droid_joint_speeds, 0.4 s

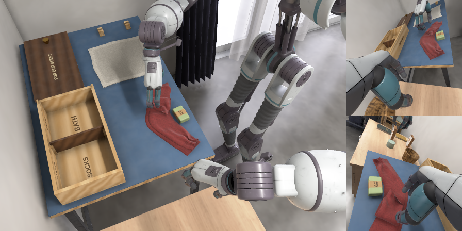R joints 17 38 -29 127 45 -71 -8, 464 -101 77, 0 1 -100, 60 80 0, 58, tips 21 19 154, 30 97 154, 6 98 155. L joints 21 64 -18 112 87 -64 -39, 530 343 150, 0 -1 -100, -46 89 -1, 52, tips 21 -22 153, 30 -94 154, 6 -94 154. Torso joints 555. Camera 809 629 1038, -30 -51 -80, -86 50 0

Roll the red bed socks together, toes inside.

[-0.28, 0.11, 0.17, 0.03, 0.16, 0.50, -0.19, 0.51, 0.000, 0.000, 0.000, 0.000, 0.000, 0.000, 0.000, 0.000, 0.000, 0.01, -0.01, 0.00, -0.01, 0.00, 0.00, -0.01, 0.56, 0.000, 0.000, 0.000, 0.000, 0.000, 0.000, 0.000, 0.000, 0.000, 0.000]
